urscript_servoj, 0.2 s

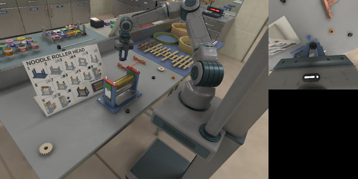R joints 47 58 69 102 -61 66 -111, 578 -17 187, 1 0 -100, -43 -90 0, 25. Torso joints 596. Base. Camera -50 713 717, 44 -64 -63, -76 -64 12
servoj([0.8126, 1.0206, 1.2113, 1.7759, -1.0668, 1.1548, -1.9367])
rq_move(198)
set_torso([0.596])
set_base([0.000, 0.000, 0.0000])

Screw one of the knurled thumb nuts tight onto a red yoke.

servoj([0.8956, 0.9797, 1.3221, 1.9162, -1.0567, 1.1774, -2.1654])
rq_move(255)
set_base([0.000, 0.000, 0.0003])
